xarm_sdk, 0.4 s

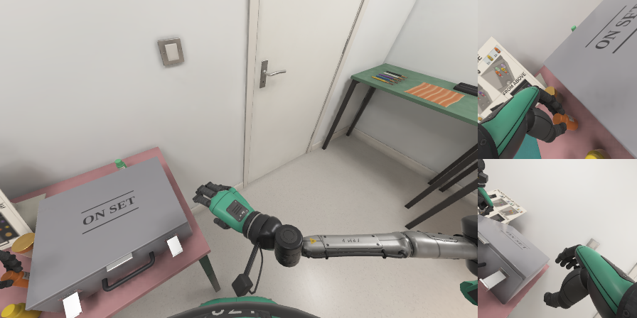R 334 64 175, 44 50 -75, 48 57 66, 64, tips 15 7 124, 21 87 125, 4 87 125, -12 88 122, -27 89 109. L 233 563 80, 1 0 -100, -95 -31 -1, 15, tips 15 -28 125, 24 -56 125, 6 -60 126, -10 -43 55, -22 -42 50. Base. Head -3 44. Camera 96 -4 610, 69 -4 -72, -5 -100 0
right.set_servo_cartesian([333.7, 63.9, 175.5, 138.6, 0.6, 139.4])
right.set_gripper_position(570)
right.move_thumb(15.0, 7.4, 124.4)
right.move_index(20.8, 86.7, 125.3)
right.move_middle(4.1, 86.8, 125.3)
right.move_ring(-12.4, 87.8, 121.7)
right.move_little(-27.5, 89.2, 109.2)
left.set_servo_cartesian([232.9, 562.7, 80.4, -179.6, 0.0, -72.0])
left.set_gripper_position(130)
left.move_thumb(14.8, -28.1, 124.6)
left.move_index(24.0, -55.5, 125.4)
left.move_middle(6.3, -60.2, 126.0)
left.move_ring(-10.2, -43.4, 55.5)
left.move_little(-22.1, -42.1, 50.5)
base.move(0.0, 0.0, 0.0)
head.move(-3.0, 44.1)

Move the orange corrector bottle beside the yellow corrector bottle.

right.set_servo_cartesian([333.8, 63.8, 175.4, 138.7, 0.6, 139.4])
right.set_gripper_position(574)
right.move_thumb(15.1, 6.7, 124.4)
right.move_index(20.8, 86.9, 125.3)
right.move_middle(4.1, 87.2, 125.3)
right.move_ring(-12.5, 87.7, 121.7)
right.move_little(-28.0, 89.8, 109.5)
left.set_servo_cartesian([232.9, 562.8, 74.1, -179.5, 0.1, -71.9])
left.set_gripper_position(4)
left.move_thumb(15.4, -46.3, 119.5)
left.move_index(22.1, -47.7, 122.5)
left.move_middle(6.0, -50.1, 121.9)
left.move_ring(-10.3, -43.6, 55.4)
left.move_little(-21.7, -42.1, 50.4)
base.move(0.0, 0.1, 0.0)
head.move(-3.0, 44.0)
